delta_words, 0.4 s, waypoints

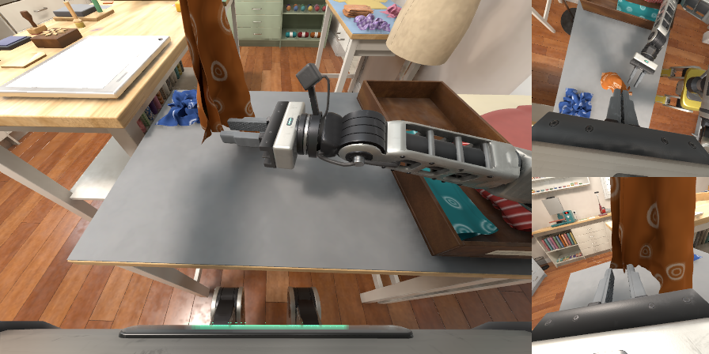R -60 219 270, -95 16 28, 27 -5 96, 24. L -111 -42 345, 42 91 -1, -2 0 -100, 2. Base. Head 0 53. Camera 352, 0 80 61, 100 0 0

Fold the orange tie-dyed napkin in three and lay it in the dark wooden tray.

R left 11 down 2 away 5 tipaway 0 L right 0 open 4 B500500500
